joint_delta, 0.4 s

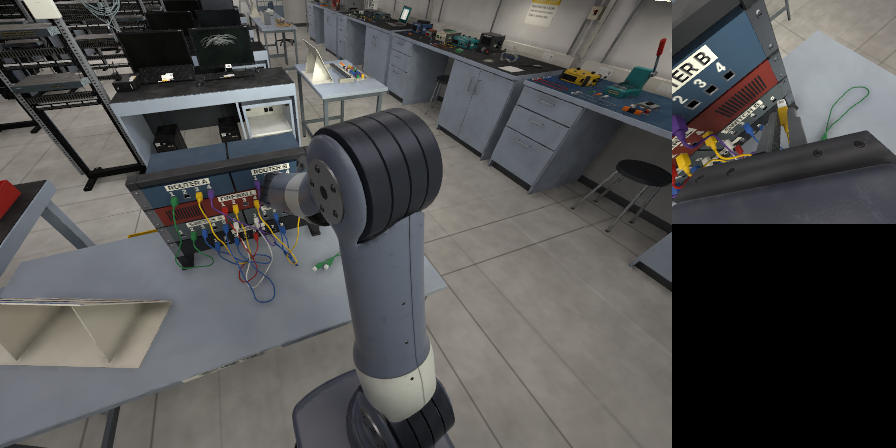R joints -13 26 95 -56 34 81, 600 15 267, 64 -33 -69, -46 -89 0, 13. Torso joints 525. Base. Head -20 45. Camera 17 126 753, 66 -24 -71, -34 -94 0

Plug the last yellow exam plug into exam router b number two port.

R492447503626416264487
